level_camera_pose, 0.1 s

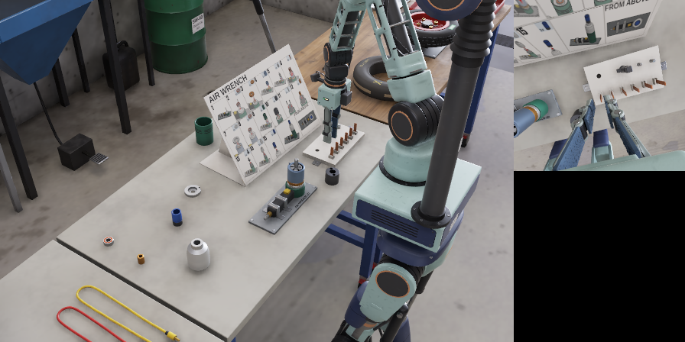R 219 1103 1540, 0 100 0, 58 0 81, 23. Base. Camera 2029, -1 63 78, 100 1 0
R555776635500600500558500581023 B500500500

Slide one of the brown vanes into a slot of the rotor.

R555778635499600500557501582023
